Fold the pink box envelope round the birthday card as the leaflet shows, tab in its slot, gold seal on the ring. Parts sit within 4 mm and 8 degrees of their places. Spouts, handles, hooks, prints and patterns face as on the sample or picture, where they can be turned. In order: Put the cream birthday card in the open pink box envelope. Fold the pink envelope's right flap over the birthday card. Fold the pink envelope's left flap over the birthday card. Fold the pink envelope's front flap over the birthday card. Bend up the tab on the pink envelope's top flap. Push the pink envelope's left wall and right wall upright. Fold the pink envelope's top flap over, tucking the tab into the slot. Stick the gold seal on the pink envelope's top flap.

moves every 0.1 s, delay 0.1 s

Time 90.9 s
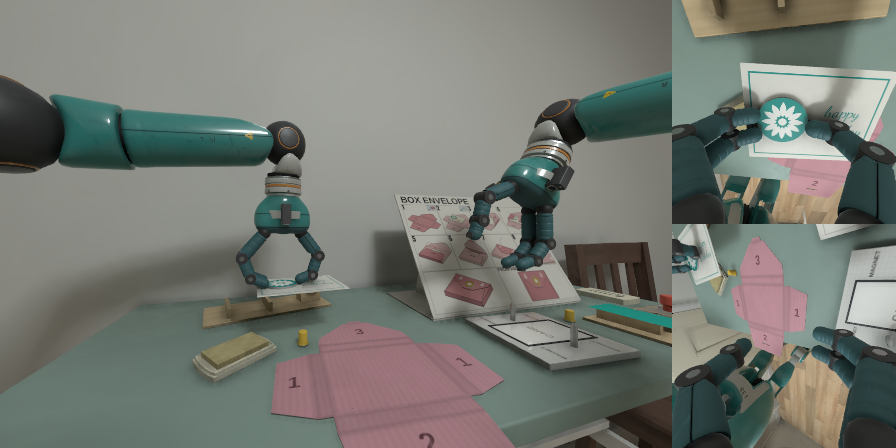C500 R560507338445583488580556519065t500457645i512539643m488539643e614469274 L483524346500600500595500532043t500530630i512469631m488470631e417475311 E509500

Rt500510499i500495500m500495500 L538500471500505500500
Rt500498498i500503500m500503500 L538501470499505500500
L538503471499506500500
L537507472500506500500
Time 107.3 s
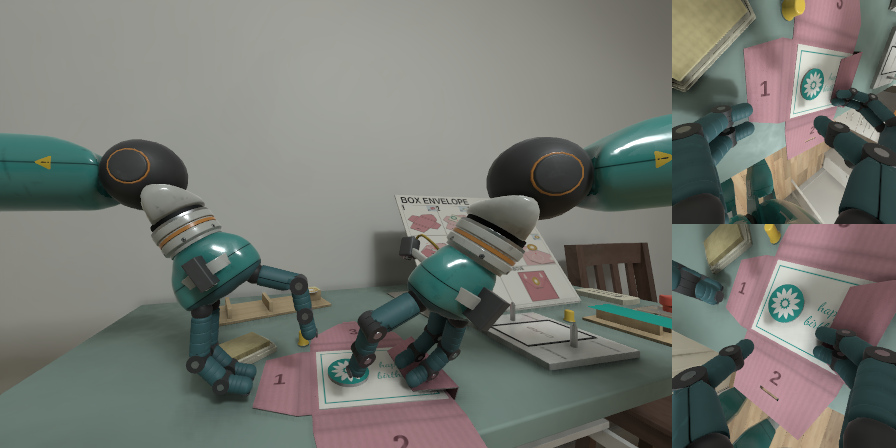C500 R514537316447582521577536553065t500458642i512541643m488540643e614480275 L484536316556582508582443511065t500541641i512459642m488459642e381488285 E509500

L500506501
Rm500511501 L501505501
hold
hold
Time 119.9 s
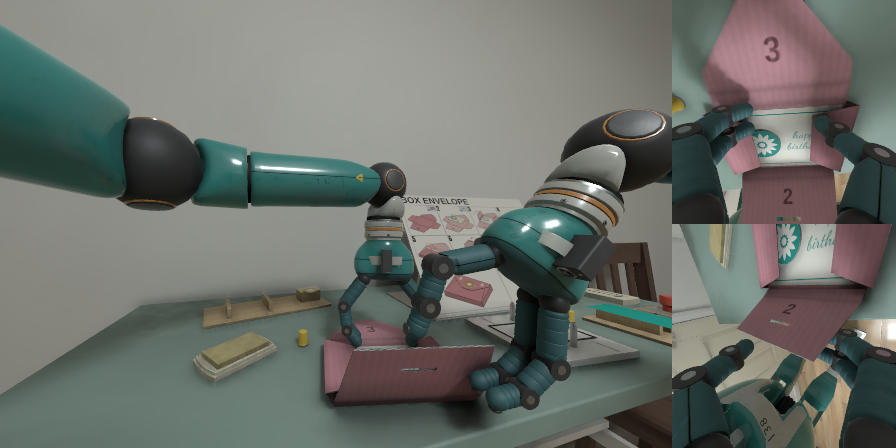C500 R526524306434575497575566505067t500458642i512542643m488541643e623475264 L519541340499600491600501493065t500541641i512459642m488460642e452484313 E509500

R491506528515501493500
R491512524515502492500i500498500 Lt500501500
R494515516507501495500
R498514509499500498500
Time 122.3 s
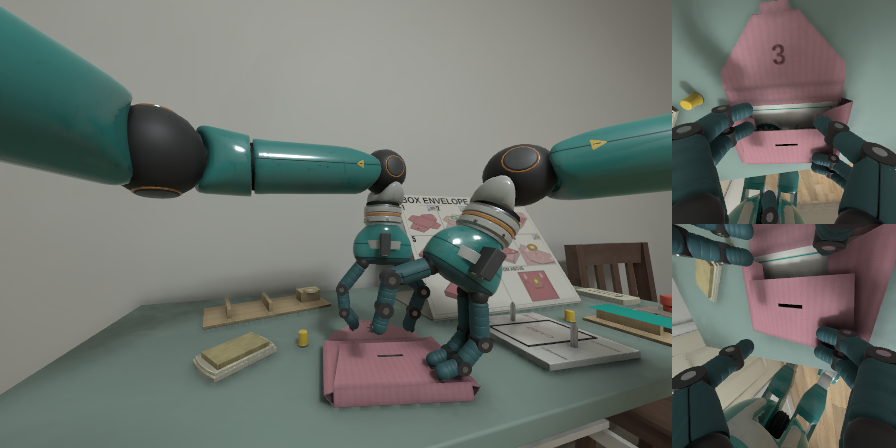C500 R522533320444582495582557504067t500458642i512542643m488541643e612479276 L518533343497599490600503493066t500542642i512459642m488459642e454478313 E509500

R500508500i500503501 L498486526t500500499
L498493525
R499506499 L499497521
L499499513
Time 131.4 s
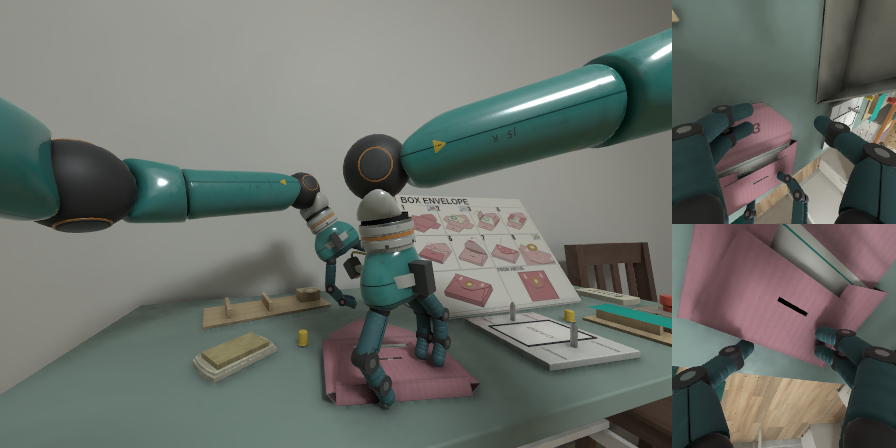C500 R521541319516599506578484560066t500458642i512541643m488542643e581467293 L517530369557582502582444510065t500542641i512460642m488459642e434490313 E509500

L522521502499500500500
Rt500498500 L517519502
L506511502
Ri500501500 L500507501
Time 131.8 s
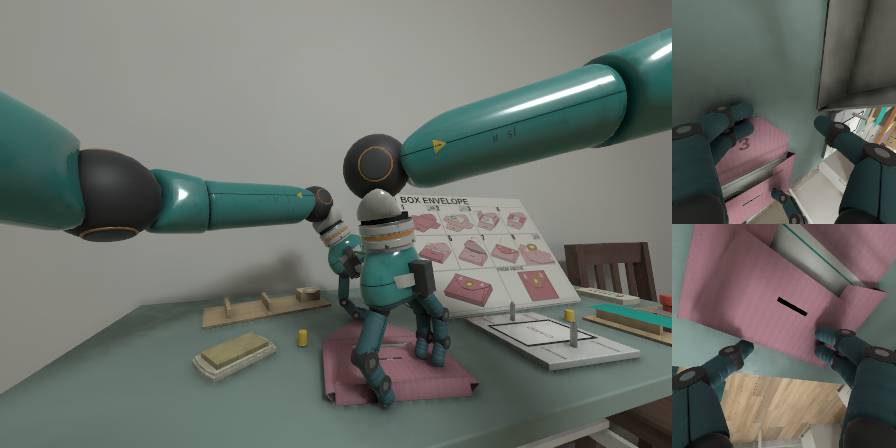C500 R521541319516599506578484560067t500458642i512541643m488542643e581467293 L523537369557582501582444510065t500542641i512460642m488460641e441492312 E509500

R500504500 L499505500
L500503497m500499501
R501504500 L500501494
L500501492i500498501m500498501
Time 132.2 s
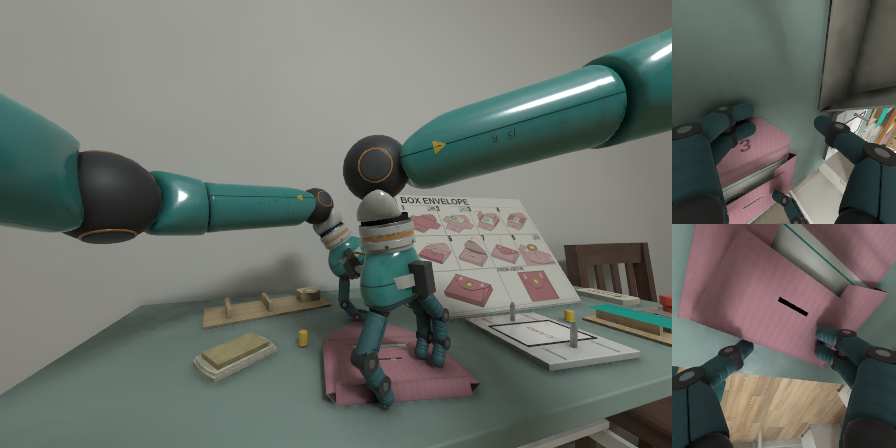C500 R521541320516599506578484560067t500458642i512542643m488542643e581467293 L523538368556583501582444510063t500542641i512461642m488461642e440493312 E509500

L501501493m500497501
Rm500499500 L501501493503500500500i500498501
L501501492506500500500i500498500m500497501
L501501490509500501500i500498500
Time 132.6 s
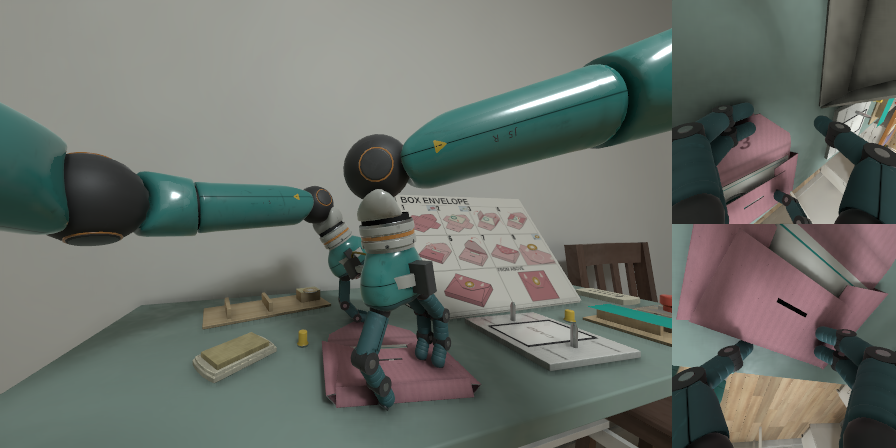C500 R521541319516599506578484560067t500457641i512541643m488541643e581467293 L523537366556583507582444506064t500542641i512460642m488461642e435493312 E509500

L502501489511500501500m500496501
Ri500501501 L502501489507500500500
Rt500500501 L502502491m500496500
Rt500501501 L501504493494500500500i500498500
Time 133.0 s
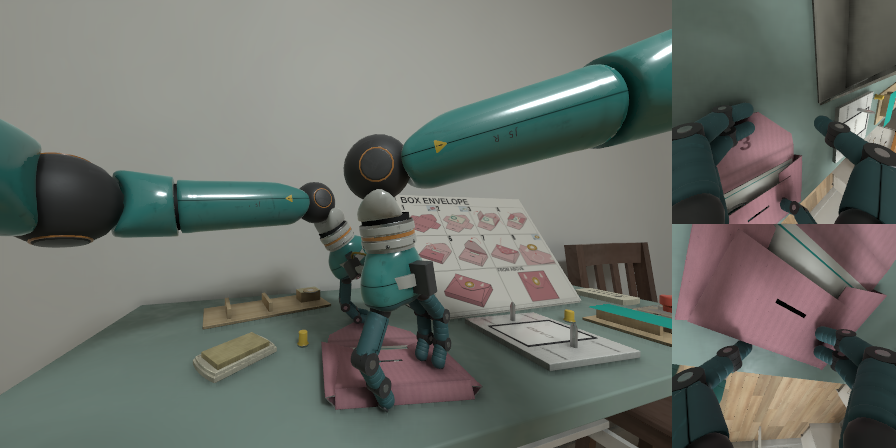C500 R521541319516599506578484561068t500456642i512541643m488541643e581467293 L524536364555582517583444499065t500542641i512461642m488458643e430493311 E509500

L501505495488500499500m500499500
Rt500501501 L502506497487499498500i500495501m500501500
L501505499490499499500m500502500
L501504499494500499500i500495501m500501500
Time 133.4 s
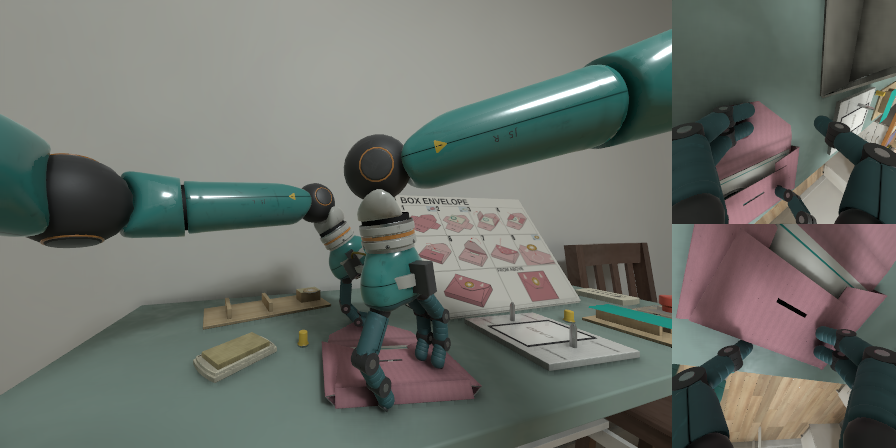C500 R521541319515599506578485561067t500457642i512542643m488541643e581467293 L524537362556583505582444508064t500542641i512460642m488460642e434493312 E509500

hold
Rt500502500
Li500495501
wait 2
Rt500502500 L500499500
L500496500
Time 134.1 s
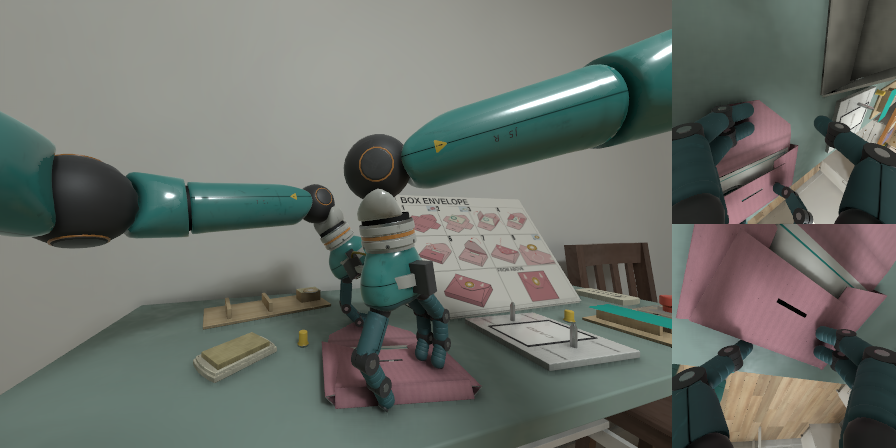C500 R521541319515599506578484561067t500457642i512542643m488541643e581467293 L524537362556583503582444509065t500542641i512459642m488459642e434493312 E509500

Rt500503500 L500493500i500495501
L500491501
Ri500499500 L499493506502500500500i500501500
L498497512505500500500i500504499
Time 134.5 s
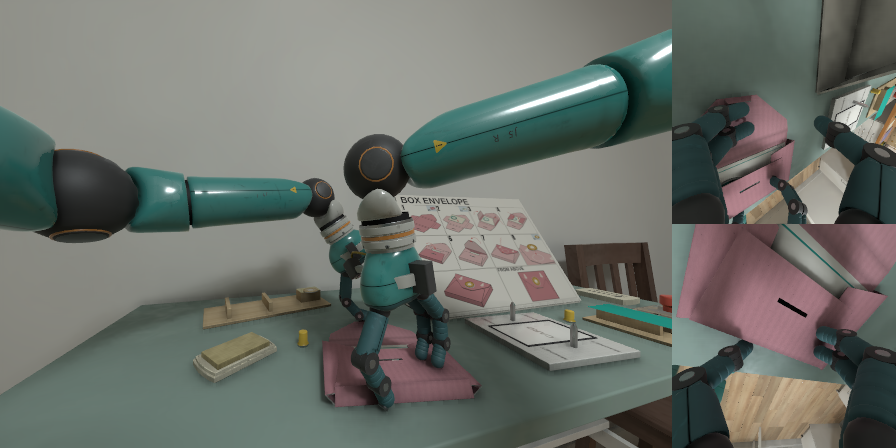C500 R521541319515599506578484560067t500457642i512542643m488541643e581467293 L524534362557582503582443509067t500542641i512455643m488459642e434492312 E509500

L497499517508500501500
L497501520510500501500
Rm500501500 L498506515508500501500
L499511508
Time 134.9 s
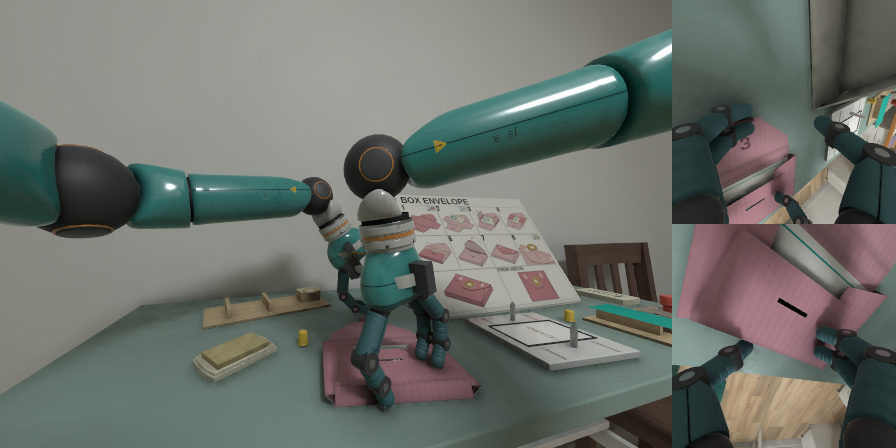C500 R521541319515599506578484560067t500457642i512542643m488541643e581467293 L523534370555582514583444501065t500542641i512459642m488459642e434491312 E509500

Rt500503501i500498500 L500511504501500500500
L500509502
L500507500
L500506500
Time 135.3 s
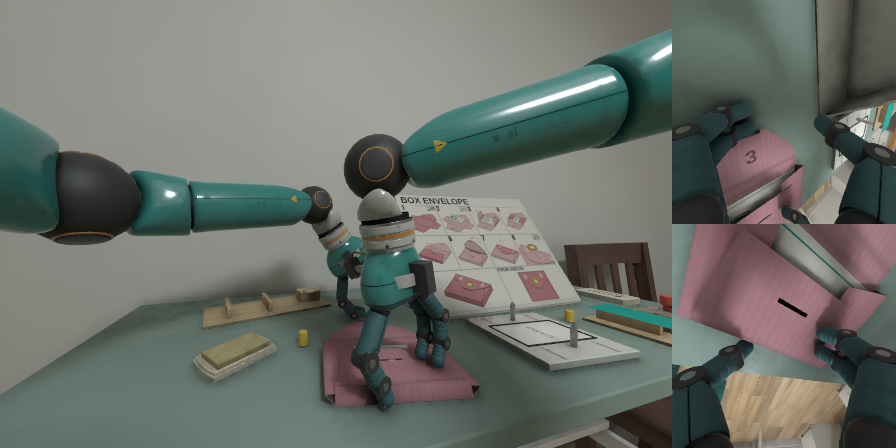C500 R521541319515599506578485560067t500458642i512542643m488541643e581467293 L522537371555582515583444501064t500542641i512459642m488461642e435493312 E509500

Rt500503500
Ri500497500 L501505500m500497501
Lm500496501
hold
Lm500495501
hold
Lm500494501
Ri500496499 L502503498m500493502
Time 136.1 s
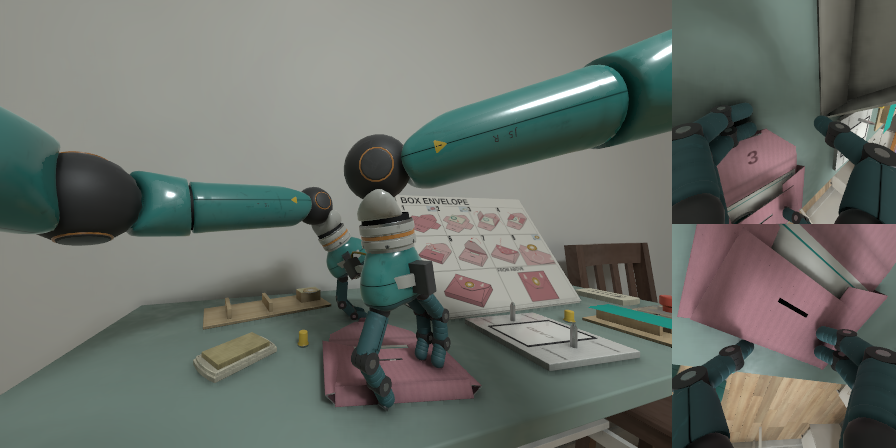C500 R521541319515599506578485560067t500458642i512542643m488541643e581467293 L522538371555582515583444501064t500542641i512459642m488462641e435493312 E509500

Rt500502499 L502501495
Ri500496500 L501501493
L501502492m500494501
L500500494
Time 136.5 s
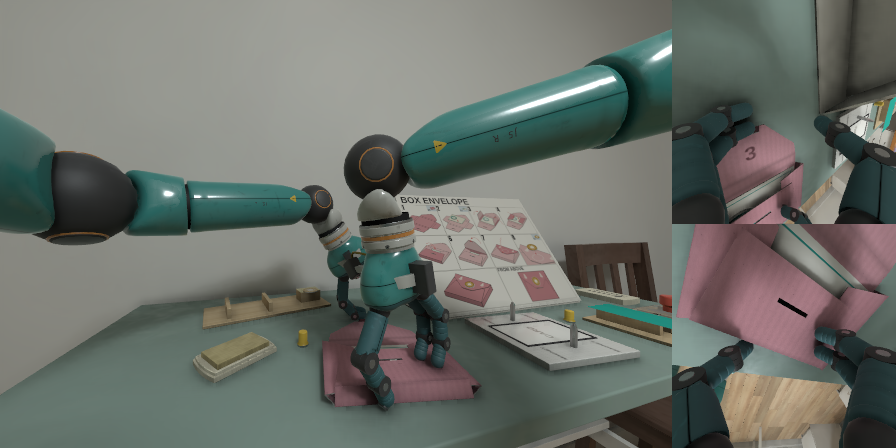C500 R521541319515599506578484560066t500457641i512540642m488541643e581467293 L523537369555582515583444500065t500542641i512459642m488460642e434493312 E509500

Ri500498501 L500497496
Ri500499501 L501492495
L501487494
Rt500503501i500500501 L501485491m500498499
